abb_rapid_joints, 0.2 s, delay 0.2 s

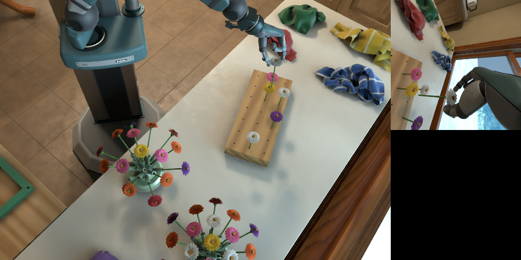R joints -68 27 94 6 -50, 323 620 291, 57 19 -80, -28 96 3, 24, tips 15 19 124, 15 72 125, 6 44 66. Torso joints 618. Base. Camera 1047 192 1177, -49 11 -87, 18 98 3
MoveAbsJ [-68.4,27.2,94.4,6.3,-50.0], vmax, fine, tool0;
g_MoveTo 24.0;
Set_thumb [15.4,19.3,124.4];
Set_index [15.5,72.4,125.4];
Set_middle [6.5,44.3,66.2];
Set_torso [617.9];
Set_base [0.0,0.0,0.0];

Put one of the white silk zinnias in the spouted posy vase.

MoveAbsJ [-61.5,14.9,111.2,2.6,-57.9], vmax, fine, tool0;
g_MoveTo 9.2;
Set_thumb [16.0,25.3,123.5];
Set_index [16.0,66.8,124.5];
Set_middle [6.5,44.4,66.2];
